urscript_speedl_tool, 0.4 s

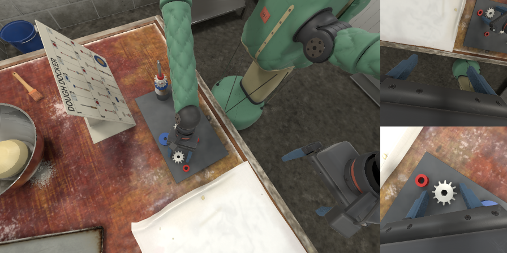R 8 708 137, -13 87 -48, -97 0 26, 68. L 274 358 17, 0 100 0, -43 0 90, 110. Camera 737, 7 93 36, 100 -8 0

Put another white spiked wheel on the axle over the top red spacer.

speedl(in_tool([0.001, 0.000, 0.001, 0.00, -0.01, 0.00]), a=5) # right
rq_move(156) # right
speedl(in_tool([0.001, 0.000, 0.000, 0.00, 0.00, 0.00]), a=5) # left
rq_move(0) # left
